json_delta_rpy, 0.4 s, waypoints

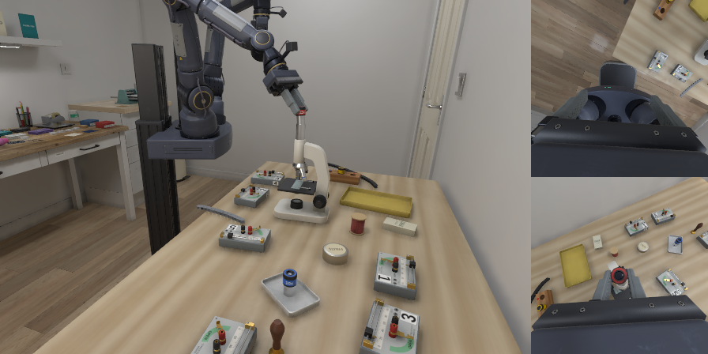R 408 -524 326, 47 -46 -75, -70 -71 -1, 27. L 309 -3 497, 0 0 -100, 0 -100 0, 110. Camera 280 -1419 441, 4 94 -34, 100 -3 2

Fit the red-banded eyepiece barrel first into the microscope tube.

{"right": {"position": {"x": 3.6, "y": -3.1, "z": -1.2}, "rotation": {"roll": 4.2, "pitch": 4.4, "yaw": -0.3}, "grip": 0.18}, "left": {"position": {"x": -0.5, "y": 0.3, "z": 0.2}}}
